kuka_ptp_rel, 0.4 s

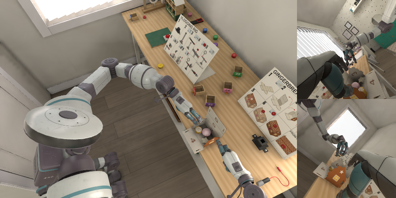R joints 78 45 -27 89 121 -73 -72, 771 -207 872, 16 60 -79, -4 80 60, 68, tips 23 -1 153, 21 120 155, 9 54 93. L joints 90 51 -54 118 86 -34 -27, 710 16 896, 36 -47 -81, -17 82 -55, 56, tips 21 -20 153, 30 -96 154, 6 -96 154. Torso joints 280. Base. Camera 392 -378 1915, 11 52 -85, 94 -34 -9

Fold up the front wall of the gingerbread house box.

R: PTP_REL {A1 -0.37, A2 1.18, A3 0.72, A4 -2.43, A5 -0.32, A6 4.23, A7 7.81}
R: GRIP(78.3)
R: SET_thumb({thumb_x -2.6, thumb_y -2.2, thumb_z 0.0})
R: SET_index({index_x -0.2, index_y 1.7, index_z 0.2})
L: PTP_REL {A1 -8.51, A2 -4.99, A3 6.01, A4 10.27, A5 -38.09, A6 -8.87, A7 36.77}
L: GRIP(55.8)
